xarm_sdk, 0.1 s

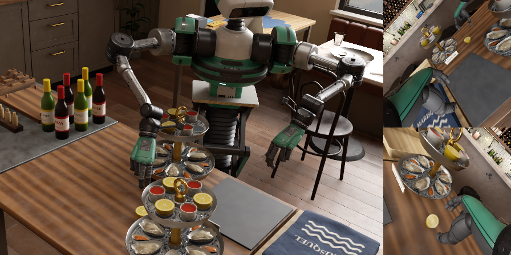R 600 -291 148, -1 0 -100, 99 -12 -1, 66, tips 15 6 124, 24 87 125, 6 87 125, -10 40 66, -21 39 60. L 542 144 220, -1 1 -100, -65 76 1, 50, tips 15 -14 125, 24 -79 125, 6 -79 125, -10 -40 66, -21 -39 60. Base. Camera 1949 -236 1061, -88 5 -46, 0 100 9
right.set_servo_cartesian([600.5, -291.2, 147.8, -179.7, -0.1, 83.3])
right.set_gripper_position(584)
right.move_thumb(15.1, 6.3, 124.4)
right.move_index(24.0, 87.0, 125.5)
right.move_middle(5.9, 87.3, 125.0)
right.move_ring(-10.1, 40.1, 66.2)
right.move_little(-21.2, 38.9, 59.9)
left.set_servo_cartesian([541.7, 143.6, 220.0, 179.5, -0.1, -139.4])
left.set_gripper_position(445)
left.move_thumb(14.7, -13.9, 124.6)
left.move_index(23.7, -79.5, 125.3)
left.move_middle(6.3, -78.9, 124.9)
left.move_ring(-9.8, -40.3, 65.8)
left.move_little(-21.2, -39.1, 59.7)
base.move(0.0, 0.0, 0.0)

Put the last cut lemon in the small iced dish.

right.set_servo_cartesian([612.5, -294.2, 99.3, -180.1, -0.2, 90.3])
right.set_gripper_position(587)
right.move_thumb(15.3, 6.6, 124.4)
right.move_index(24.0, 87.2, 125.5)
right.move_middle(5.8, 87.5, 125.0)
right.move_ring(-10.1, 40.1, 65.9)
right.move_little(-20.9, 38.8, 60.0)
left.set_servo_cartesian([541.7, 143.6, 219.7, 179.5, -0.2, -139.4])
left.set_gripper_position(449)
left.move_thumb(14.8, -13.5, 124.1)
left.move_index(23.6, -78.8, 125.6)
left.move_middle(6.2, -79.0, 124.8)
left.move_ring(-9.8, -39.6, 65.2)
left.move_little(-20.9, -39.1, 59.7)
base.move(0.1, 0.0, 0.0)
